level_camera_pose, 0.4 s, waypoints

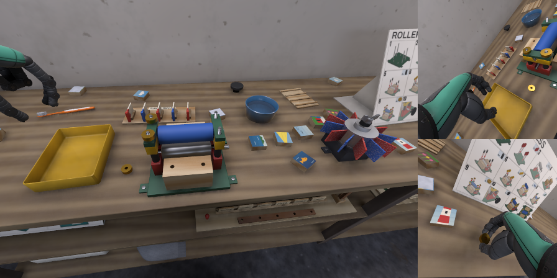R 719 356 337, 0 100 0, 18 0 98, 18, tips 15 28 125, 24 62 125, 6 61 125, -10 40 59, -21 41 54. L -326 196 273, -1 100 -1, -31 -1 -95, 37, tips 15 -20 124, 24 -72 125, 6 -73 125, -10 -40 66, -22 -39 60. Base. Head -7 36. Camera 393, 1 71 70, 100 -2 0
R680589334500600500518500598018t500500500i500500500m500500500r500500500l500500500 L418549318499600499469499405037t500500500i500500500m500500500r500500500l500500500 B500500500 E500500

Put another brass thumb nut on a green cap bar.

R665567334499600500515500599003t501516496i499492498m500492497r500501497l500501498 Li500501500 E499500
